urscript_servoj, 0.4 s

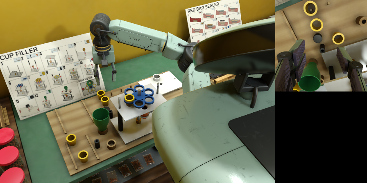R joints 31 105 -75 90 -74 105 -104, 724 141 188, -1 0 -100, -23 -97 1, 54. Torso joints 616. Base. Camera -91 338 864, 68 -29 -67, -38 -93 2
servoj([0.5482, 1.8334, -1.3129, 1.5761, -1.2862, 1.8273, -1.8153])
rq_move(140)
set_torso([0.616])
set_base([0.000, 0.000, 0.0000])

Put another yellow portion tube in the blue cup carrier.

servoj([0.5330, 1.7621, -1.4590, 1.5899, -1.3768, 1.6786, -2.1726])
